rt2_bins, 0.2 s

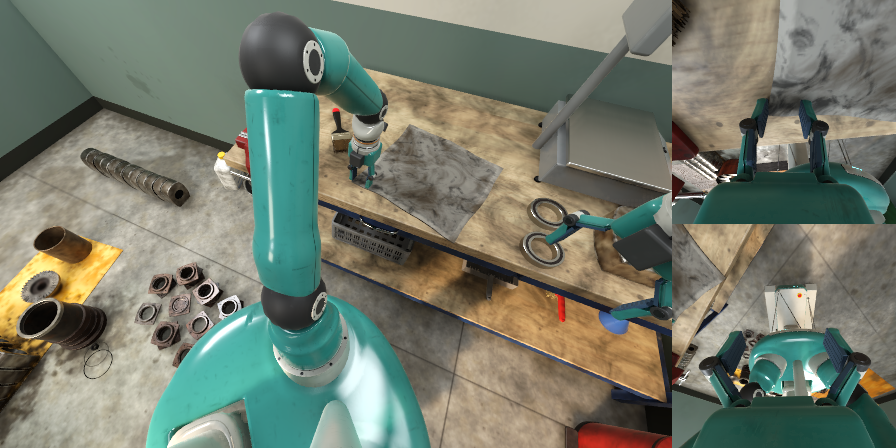R 435 54 263, 0 0 -100, 0 -100 0, 96. L 326 493 18, 0 0 -100, 56 -83 0, 41. Camera 84 62 596, 18 47 -86, 93 -36 0

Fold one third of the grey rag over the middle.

0 128 128 128 128 128 128 0 128 128 128 128 128 128 147
